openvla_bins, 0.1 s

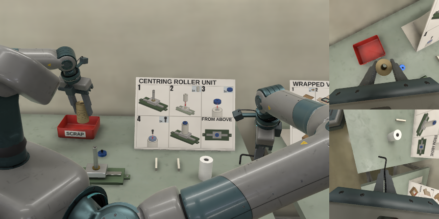R 299 148 1155, 5 68 73, 20 -73 66, 4. L -327 6 1455, 9 72 69, 95 16 -28, 48. Base. Camera 1625, 3 -90 -43

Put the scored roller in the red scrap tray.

128 128 128 128 128 128 0 121 125 145 129 123 127 74 128 128 128
